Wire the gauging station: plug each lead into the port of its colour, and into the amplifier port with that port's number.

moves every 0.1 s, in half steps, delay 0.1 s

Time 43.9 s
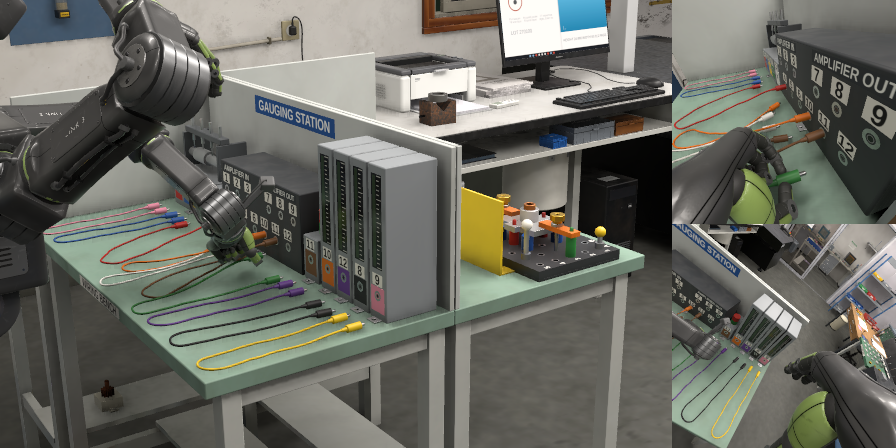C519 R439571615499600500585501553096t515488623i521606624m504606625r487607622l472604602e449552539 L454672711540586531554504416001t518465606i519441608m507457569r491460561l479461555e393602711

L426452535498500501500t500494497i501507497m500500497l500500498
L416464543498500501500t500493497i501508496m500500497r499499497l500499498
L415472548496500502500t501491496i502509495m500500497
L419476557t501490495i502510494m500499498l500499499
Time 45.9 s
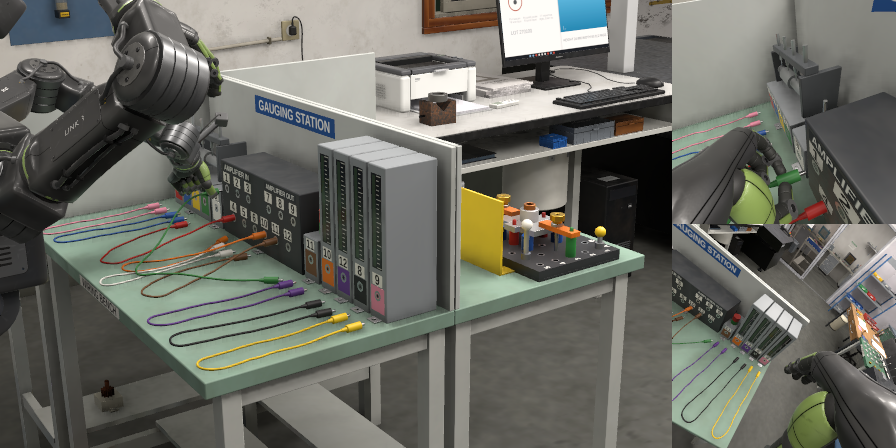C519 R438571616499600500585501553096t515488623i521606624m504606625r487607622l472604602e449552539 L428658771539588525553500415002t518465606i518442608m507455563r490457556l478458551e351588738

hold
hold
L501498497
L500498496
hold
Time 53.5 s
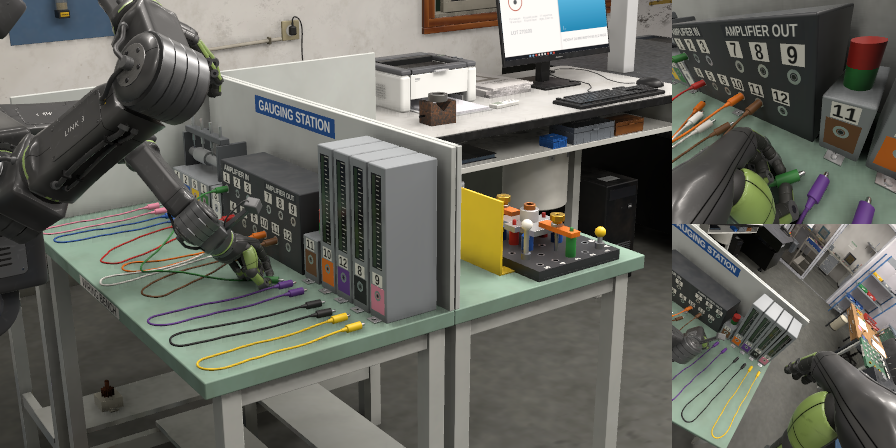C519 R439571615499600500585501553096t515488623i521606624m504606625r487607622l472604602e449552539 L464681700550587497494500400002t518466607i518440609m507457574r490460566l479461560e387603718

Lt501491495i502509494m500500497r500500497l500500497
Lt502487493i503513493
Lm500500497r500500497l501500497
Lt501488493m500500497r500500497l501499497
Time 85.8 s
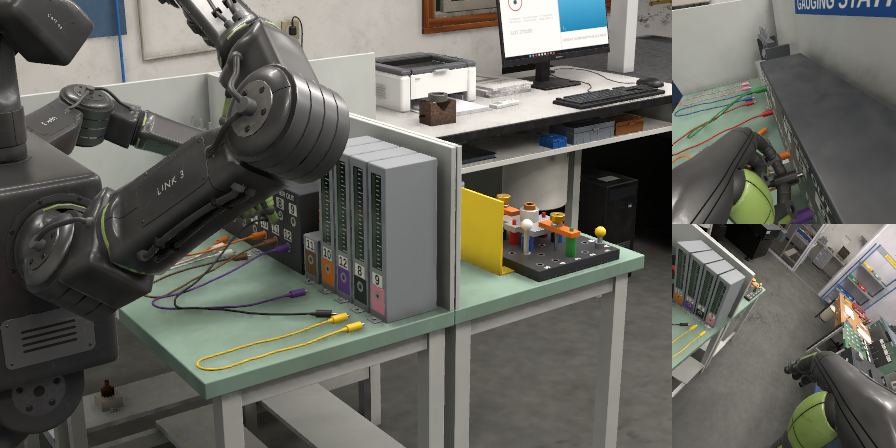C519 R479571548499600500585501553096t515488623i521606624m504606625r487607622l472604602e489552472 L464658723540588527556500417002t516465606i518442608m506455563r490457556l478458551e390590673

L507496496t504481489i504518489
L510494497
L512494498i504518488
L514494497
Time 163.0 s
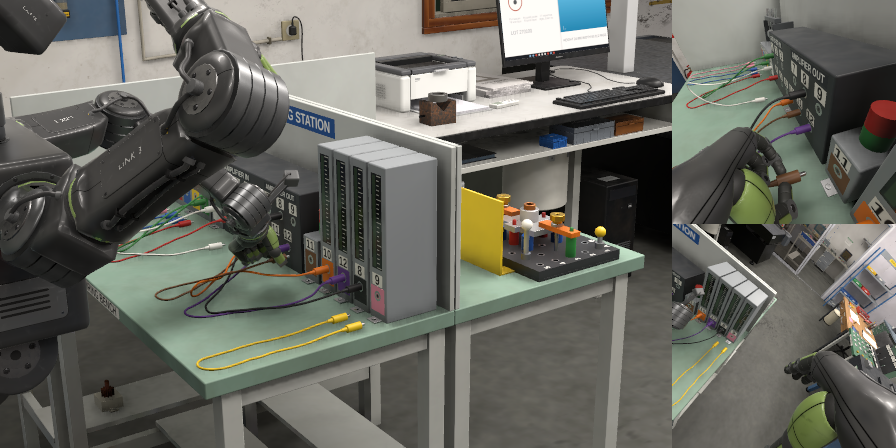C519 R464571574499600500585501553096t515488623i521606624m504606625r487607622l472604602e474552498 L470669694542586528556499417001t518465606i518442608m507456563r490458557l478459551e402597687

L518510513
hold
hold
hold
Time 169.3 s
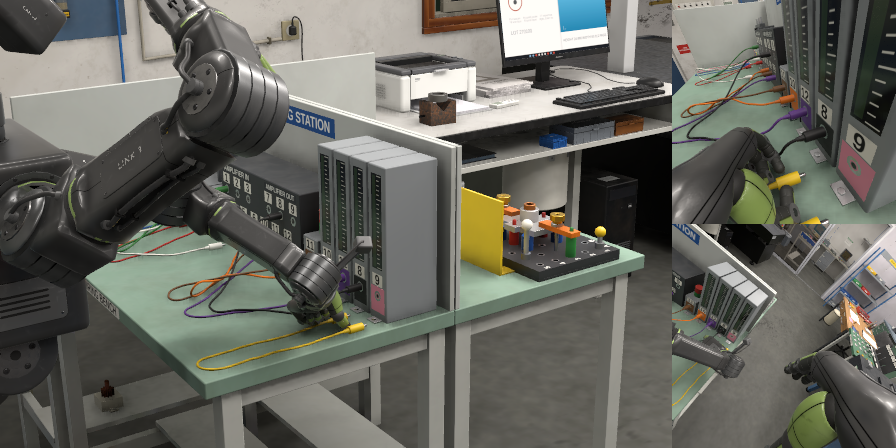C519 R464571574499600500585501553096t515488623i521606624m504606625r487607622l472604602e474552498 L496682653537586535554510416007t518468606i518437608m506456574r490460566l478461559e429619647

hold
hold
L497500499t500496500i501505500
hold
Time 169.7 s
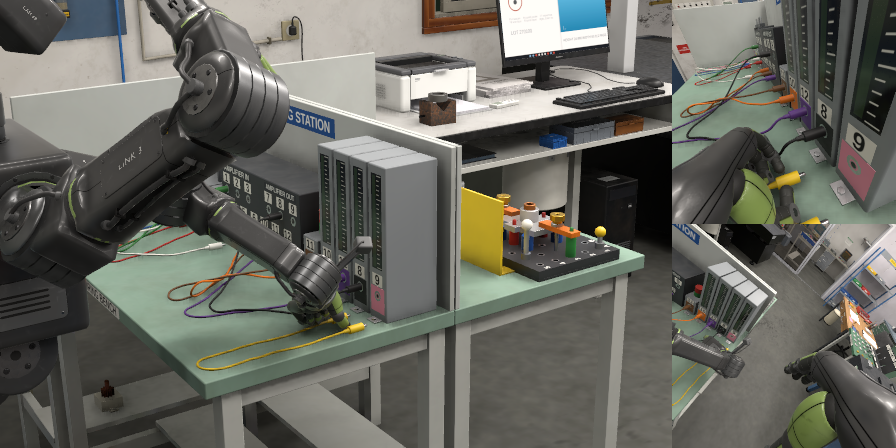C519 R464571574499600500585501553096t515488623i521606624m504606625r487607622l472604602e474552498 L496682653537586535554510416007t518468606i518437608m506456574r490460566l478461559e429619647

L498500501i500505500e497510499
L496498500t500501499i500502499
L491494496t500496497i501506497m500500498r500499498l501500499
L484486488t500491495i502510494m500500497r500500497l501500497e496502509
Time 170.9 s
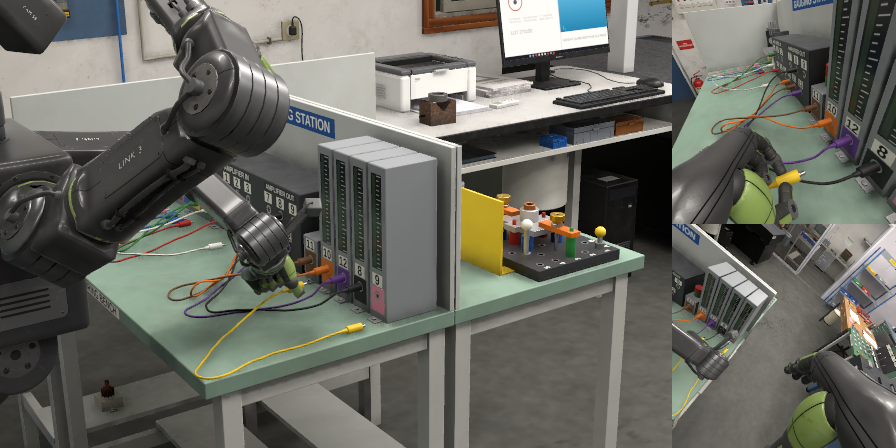C519 R464571574499600500585501553096t515488623i521606624m504606625r487607622l472604602e474552498 L478666652540586531553506415001t518465606i518442608m506456567r490460559l479459553e422607666

L410462560495498498500m500499497r500499498l500499498e443404562
L413464562496498500500e436412555
L418474571494498501500e422436558
L427484580494498501500r500499499e411464559
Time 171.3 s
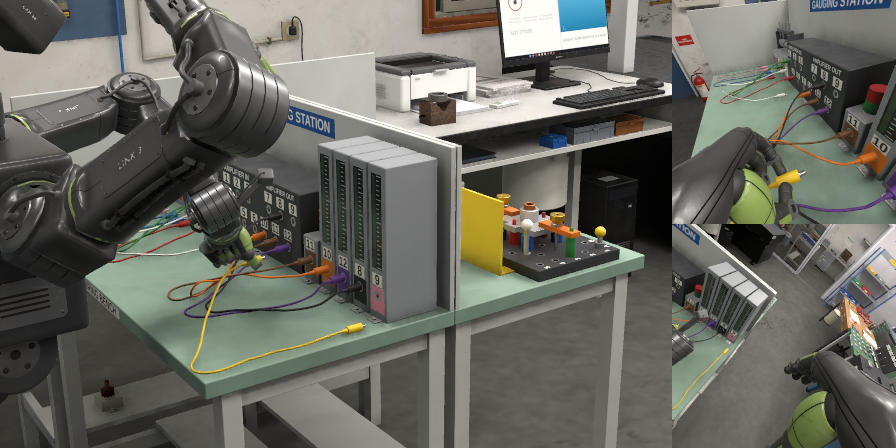C519 R464571574499600500585501553096t515488623i521606624m504606625r487607622l472604602e474552498 L459658665542586528553502415002t518465606i518442608m506455563r490459557l478458551e409587680

L432492589495500498500t501490495i502510494e400480558
L435496591495500498500t501491495i502509494r499498499e390498557
L440498591495500498500t500495497i501505497e389508546
L440498591
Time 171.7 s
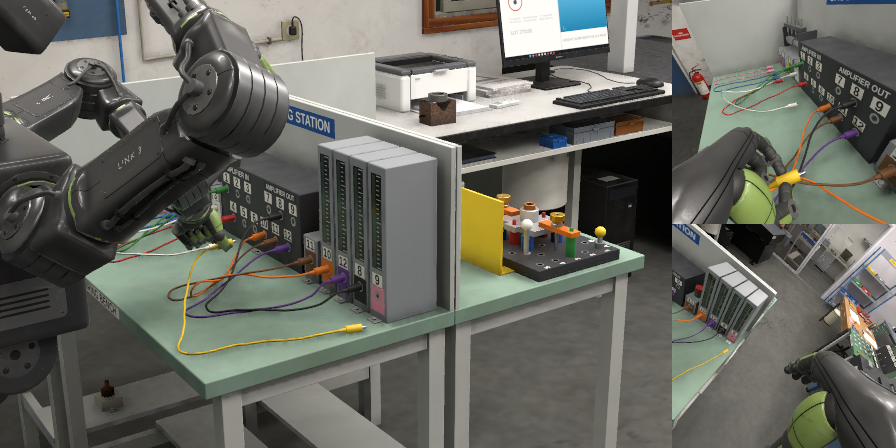C519 R464571574499600500585501553096t515488623i521606624m504606625r487607622l472604602e474552498 L443656686543587524553497416002t518465606i518442608m506455563r490457556l478458551e388582693

L441498588497500499500
L442498588495500498500e382524520
L444500591495500498500e386530511
L453506595496500497500e402532503
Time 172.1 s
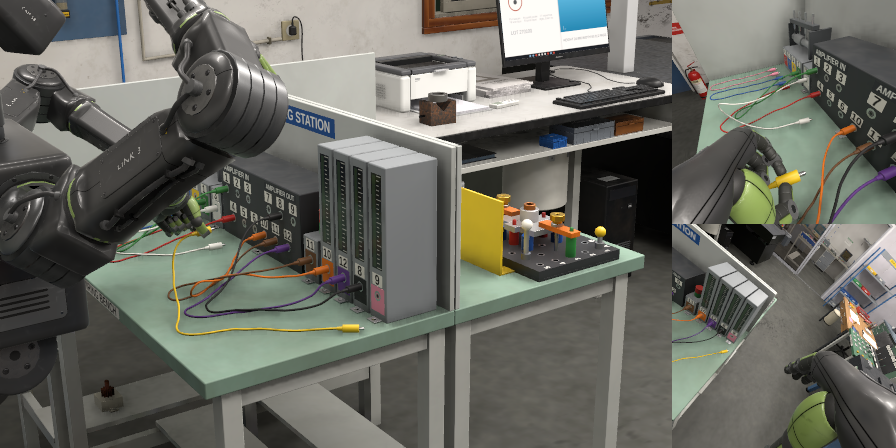C519 R464571574499600500585501553096t515488623i521606624m504606625r487607622l472604602e474552498 L431657705544588521553493415002t518466606i518442608m506455563r490457556l478458551e362585699

L483516595496500497500e445528500
L513526595496500497500t500494497i501506497e491518500
L536532589496500497500t501493496i502507496e529512503
L549536583t501491496i502508495
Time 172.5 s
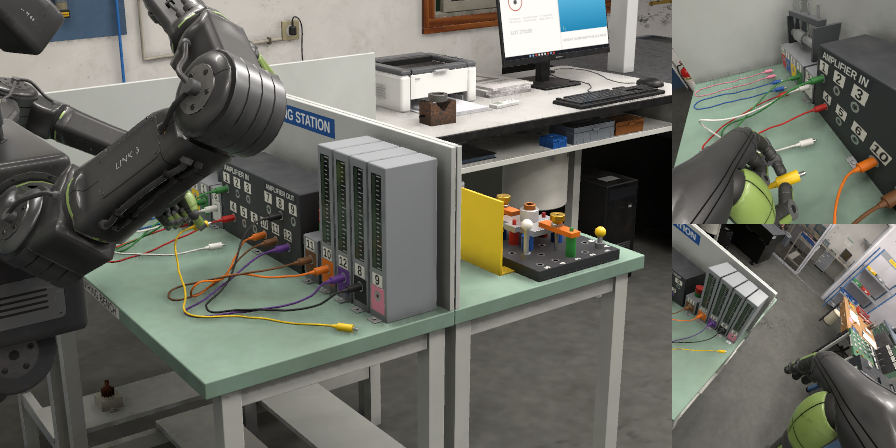C519 R463571574499600500585501553096t515488623i521606624m504606625r487607622l472604602e474552498 L429661726545587518553489416002t518466606i518442608m506455563r490457556l478458551e349591700

L554536575497500499500t501490495i502510494
L552536567496500497500t501489495i501511494
L549532549t501487493i502512493
L540524528499500498500
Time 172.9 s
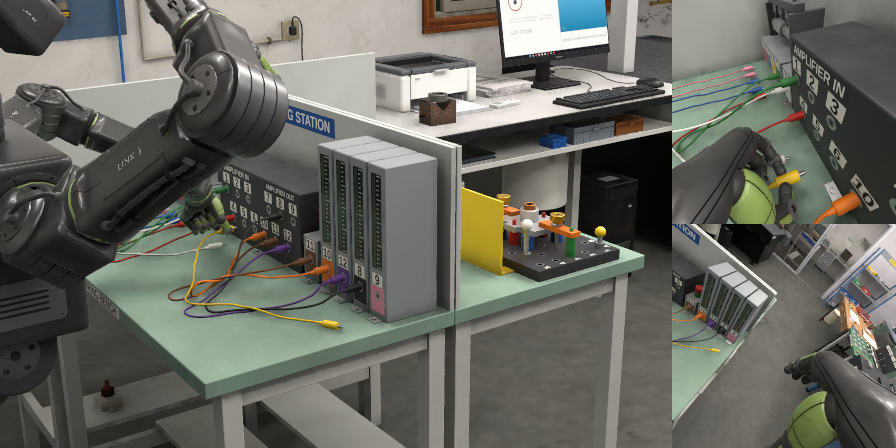C519 R464571575499600500585501553096t515488623i521606624m504606625r487607622l472604602e474553498 L440670743546587515553486416002t518465606i518442608m506455563r490457556l478458551e361594700

L526512511499500498500t501486493i501513492
Lt502488494i497511493
Lt504492496i494507495
Lt505494497i494506496
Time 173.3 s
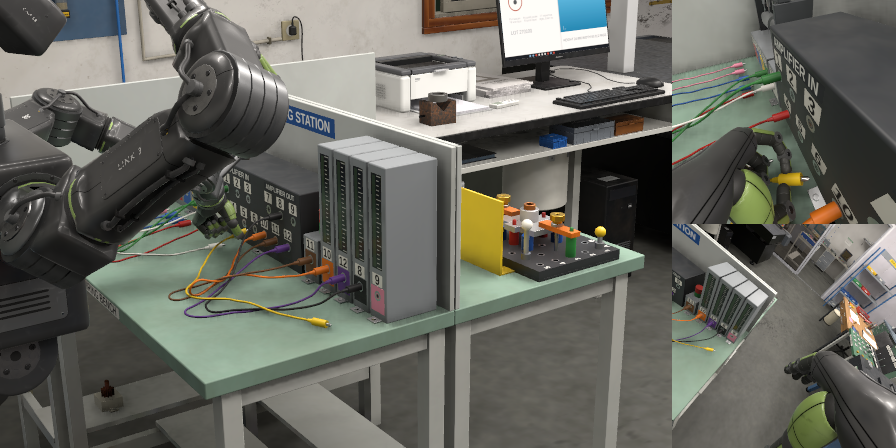C519 R464571574499600500585501553096t515488623i521606624m504606625r487607622l472604602e474553498 L444673745547587514552485416001t515465606i525443608m506455563r490457556l478458551e368596700

hold
Li500506497
hold
L500496496
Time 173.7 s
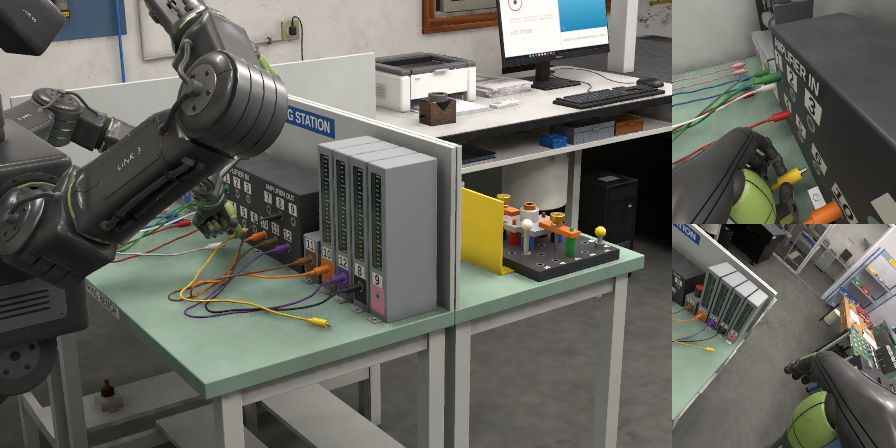C519 R464571574499600500585501553096t515488623i521606624m504606625r487607622l472604602e474553498 L444673745547587514553485416002t519466606i519442608m506455563r490457556l478458551e368596700

hold
hold
hold
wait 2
L504496503496504509500
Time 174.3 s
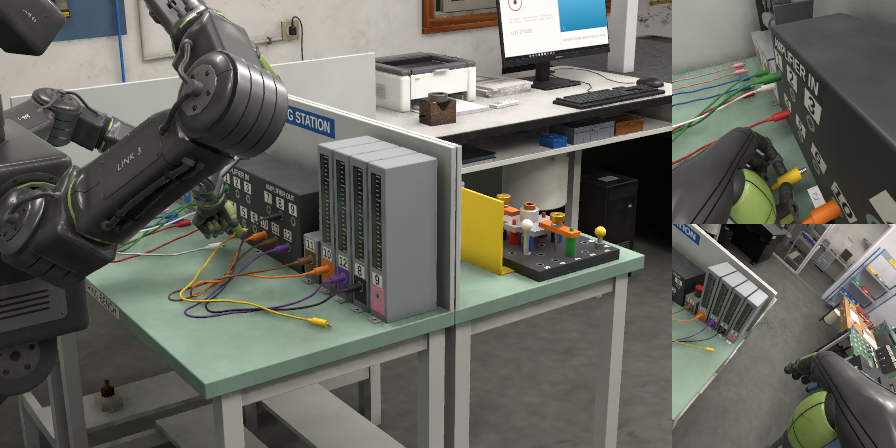C519 R464571574499600500585501553096t515488623i521606624m504606625r487607622l472604602e474553498 L445673745547587514553485416002t519466606i519442608m506455563r490457556l478458551e368596700

L507494505490508519500
L510492506489510522500
L507494505490508519500
L509494504494504510500
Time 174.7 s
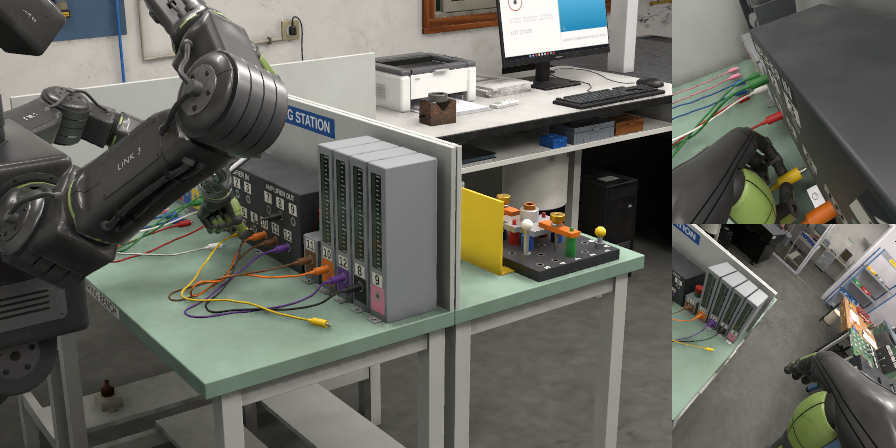C519 R464571574499600500585501553096t515488623i521606624m504606625r487607622l472604602e474553498 L446672746536593506549486414002t519466606i519442608m506455563r490457556l478458551e373596699

L509496504
L507496505
L509494504502500499500
Lt501492496i501507496
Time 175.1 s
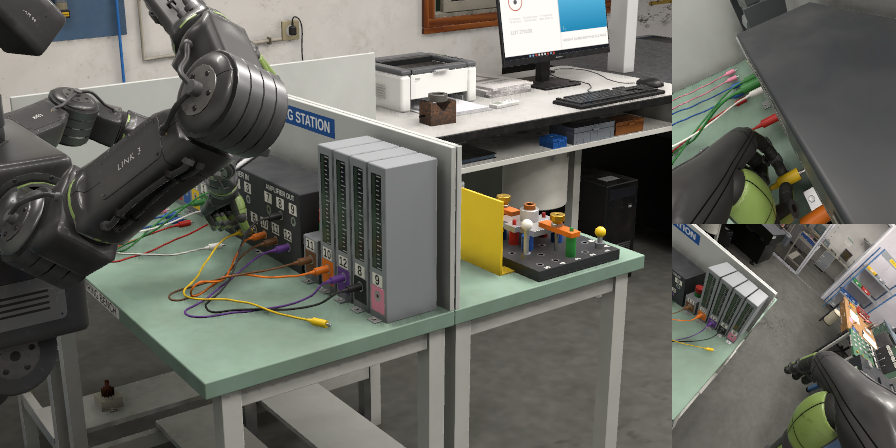C519 R463571574499600500585501553096t515488623i521606624m504606625r487607622l472604602e474553498 L447672747534594504549486414002t519466606i519442608m506455563r490457556l478458551e376596698

Lt501491496i501508496
Lt502489495i502510495
Lt502488494i502511494
L504496500t502486493i502513493
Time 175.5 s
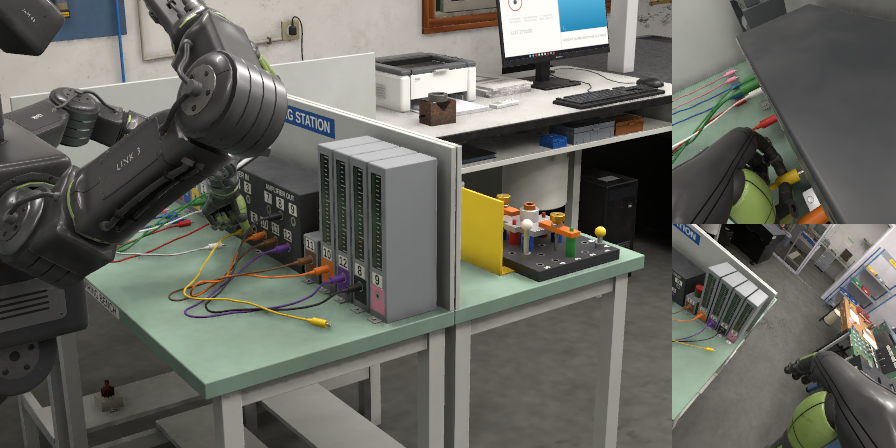C519 R464571574499600500585501553096t515488623i521606624m504606625r487607622l472604602e474553498 L448672747534594504549486414002t518465606i519442608m506455563r490457556l478458551e377596698

L507494501i502513492
L510494502
hold
hold
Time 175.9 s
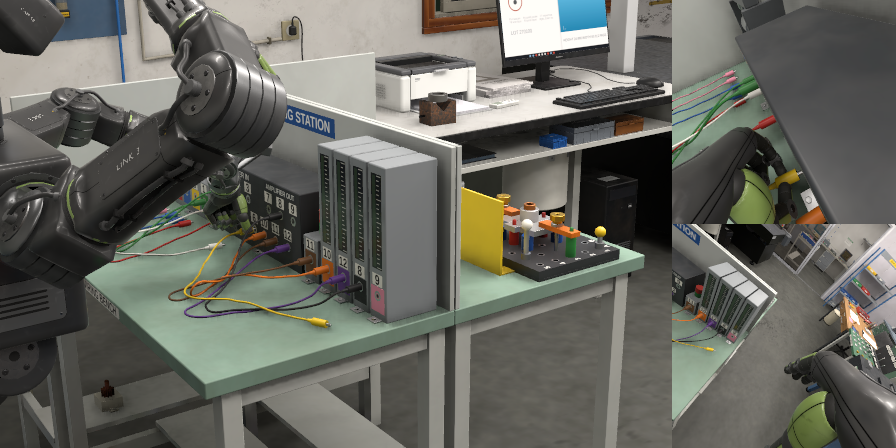C519 R463571574499600500585501553096t515488623i521606624m504606625r487607622l472604602e474553498 L448672748534594504549486414001t517465606i518442609m506455563r490457556l478458551e378596698

L510496502501500497500
L512496501
L515494499503502496500
L515494499
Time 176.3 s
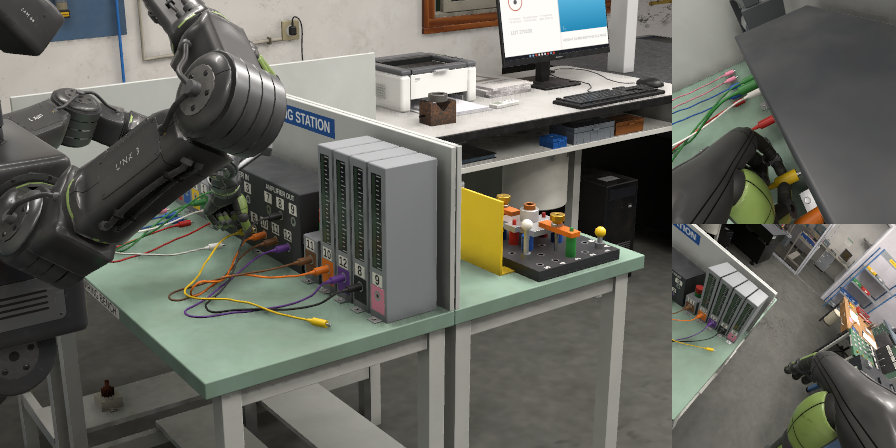C519 R463571574499600500585501553096t515488623i521606624m504606625r487607622l472604602e474553498 L448672748534594504549486414001t517465606i518442609m506455563r490457556l478458551e378596698

L515494499
hold
hold
L506496499500500500500t502493497i501507496
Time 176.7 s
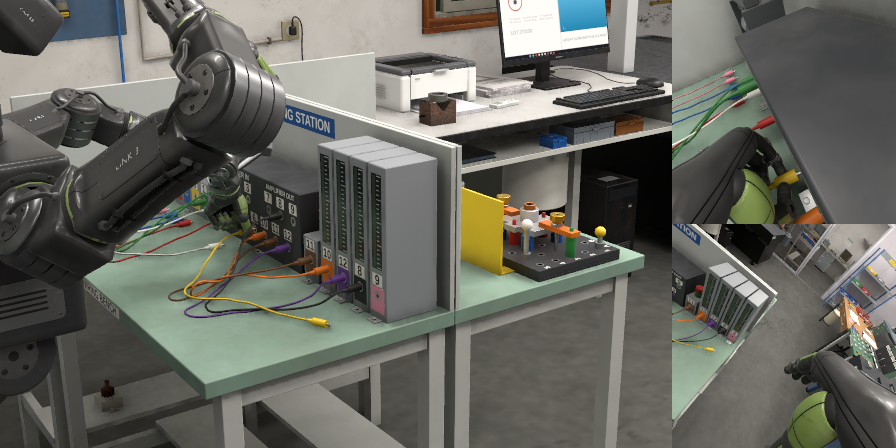C519 R463571574499600500585501553096t515488623i521606624m504606625r487607622l472604602e474553498 L449672748535594505549486414001t516465606i518442609m506455563r490457556l478458551e378596698

L499498498t501500500i500501500
L499498498t500502500i500498500
L499498498502500499500t500504501i500496500
L498500496506496490500
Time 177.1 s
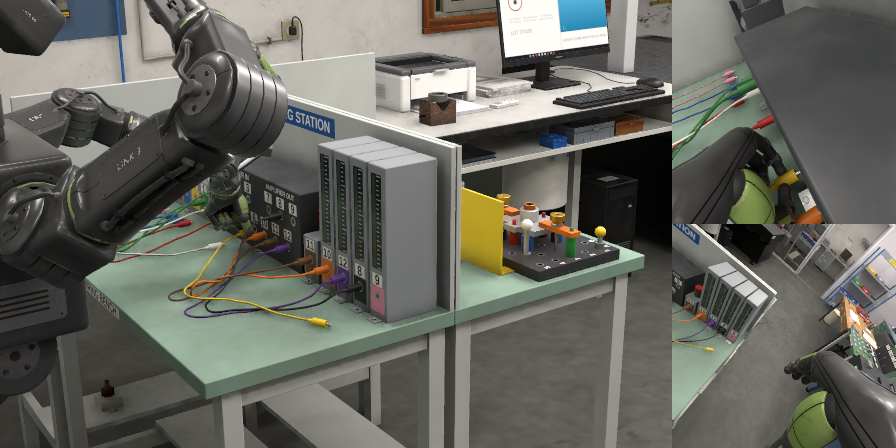C519 R464571574499600500585501553096t515488623i521606624m504606625r487607622l472604602e474553498 L449672748535594505549486414004t517466606i518440609m506455563r490457556l478458551e377596698

L495502496510492481500t500501500
L492502493513492477500i499498500m500500501e476498506
L494504494512492480500
hold
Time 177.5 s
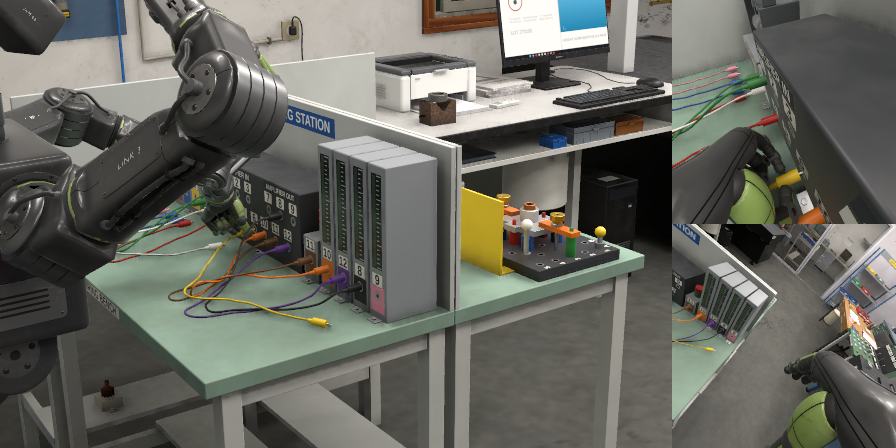C519 R464570574499600500585501553096t515488623i521606624m504606625r487607622l472604602e474552498 L448673747546588514552486416007t517468606i518437609m506455563r490457556l478458551e373596699

L499500498503498496500m500501502r500501502l500501501
hold
Lt500501500m500500501l500500501
Lt501496500i501506499m500500509r500502509l501502508
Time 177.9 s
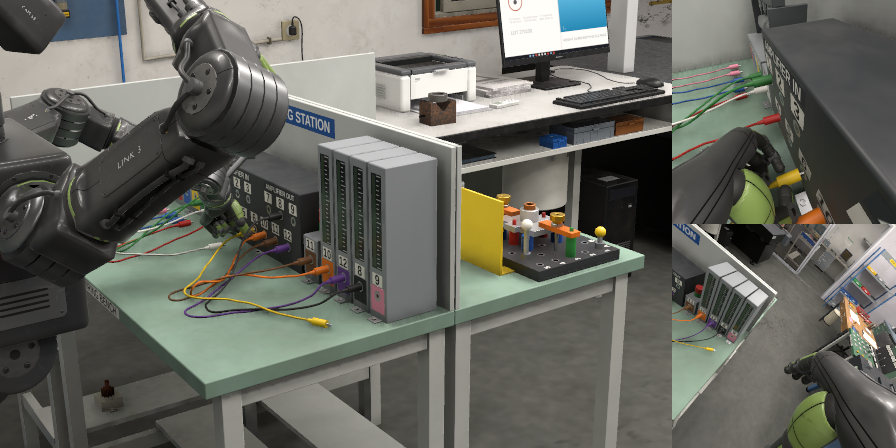C519 R464571574499600500585501553096t515488623i521606624m504606625r487607622l472604602e474552498 L448673748549586517553486416006t517467606i517436609m506456565r490458557l478459552e372596699

L499500498
L499502498501500502500t501501500i501506499
Lt500500499i500502498
Lt501495497i501506496m500500498r500500498l500500498
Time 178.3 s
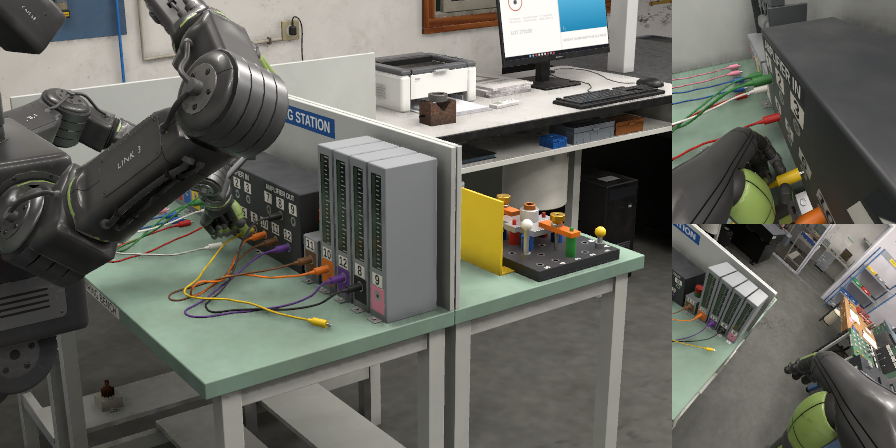C519 R464571574499600500585501553096t515488623i521606624m504606625r487607622l472604602e474552498 L448673748548586517553486416003t517466606i518441608m506456574r490460566l479461559e372597699

Lt502489494i502510494m500500497r500500497l501500497
Lt502488494i502511494m500500497
Lt501488495i502511495m500500497r500500497l501499497
Lm500500497r500500497
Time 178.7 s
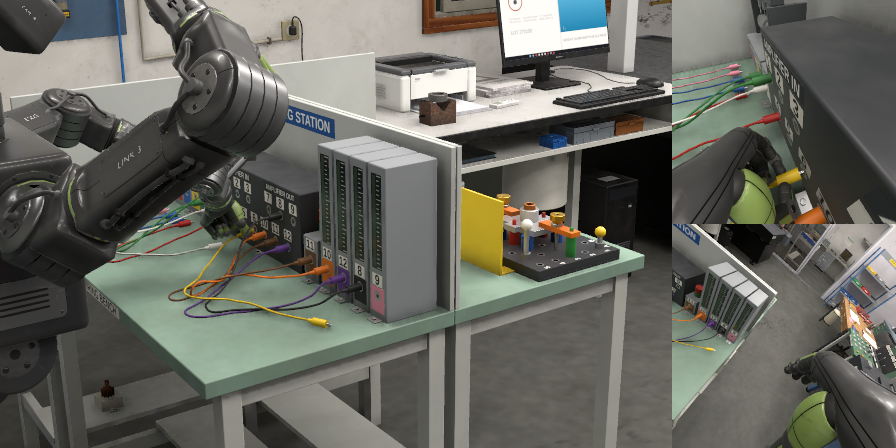C519 R464571574499600500585501553096t515488623i521606624m504606625r487607622l472604602e474552498 L448674747548586517553487416001t518465605i518442607m507456571r490460563l479461557e372597699

Lt501488494m500500497l500500498
L500498500i502511494m500500497r500499497l500500498
hold
Lt502486492i503513492m500500497r500499497l500499498
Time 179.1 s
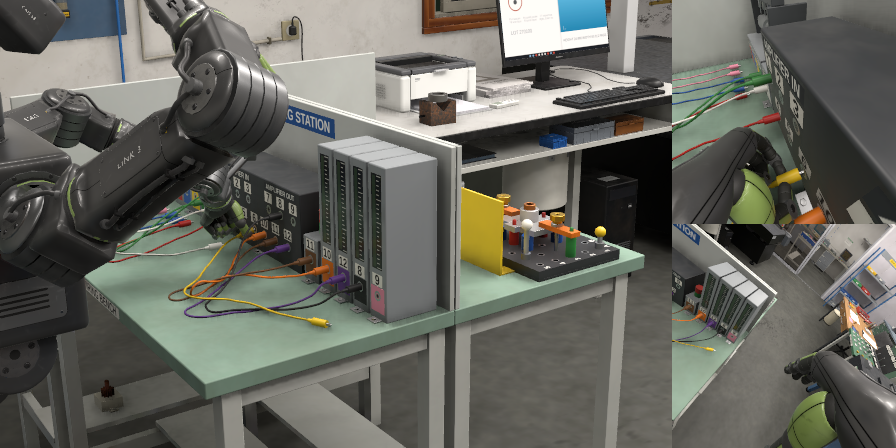C519 R464571574499600500585501553096t515488623i521606624m504606625r487607622l472604602e474552498 L448674748548586517553487416001t517465606i518442608m507456567r490459559l479460554e372597699

L502490499t503482489i504516489m500500497l500499498
L505486497i504517489r500499498
L508486498t503481489i504518489m500499498l500499499
L512488498499500498500r500499499
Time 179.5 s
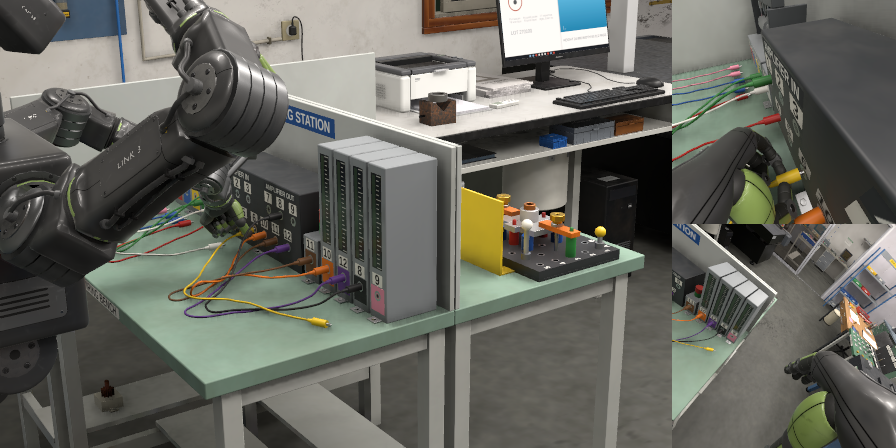C519 R464571574499600500585501553096t515488623i521606624m504606625r487607622l472604602e474552498 L448673747548586517553487416001t517465606i518442608m507456564r490459557l478459552e372596699

L515490499493500495500
L516490500488502490500
L519490501487502489500
L520490503491502491500
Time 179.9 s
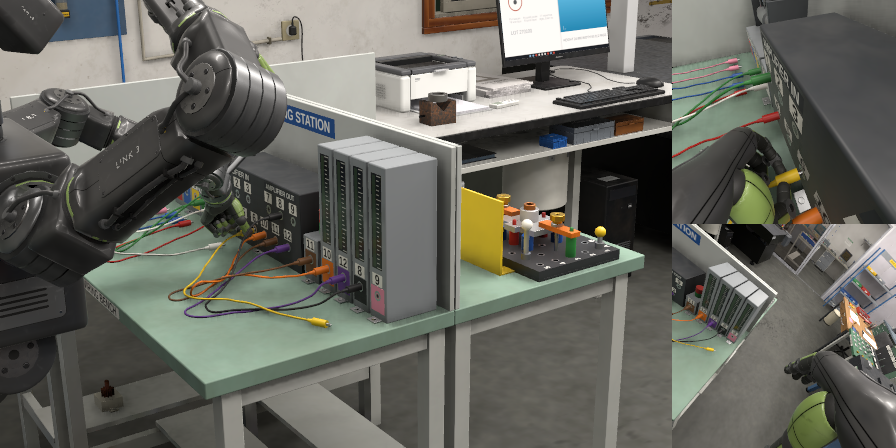C519 R463571574499600500585501553096t515488623i521606624m504606625r487607622l472604602e474552498 L449672747551585512553480418000t516464606i518441608m507455563r490458556l478459551e372596699

L522490504504502500500
L525490505515502508500
L526490502523502513500i504519487r500499499
L525490500524502512500
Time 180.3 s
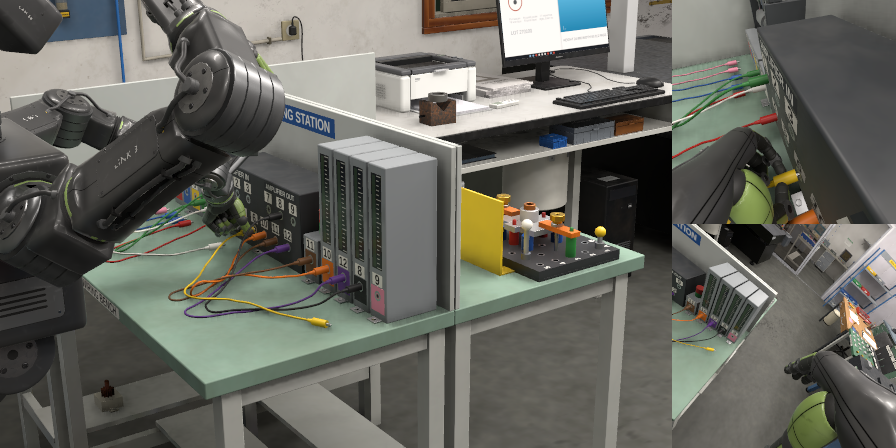C519 R463570574499600500585501553096t515488623i521606624m504606625r487607622l472604602e474552498 L450672748548586515554485417000t514464605i518441608m507455563r490458556l478459551e374597699

L520492499519502510500
hold
L518494500499502498500
L518494500492502493500
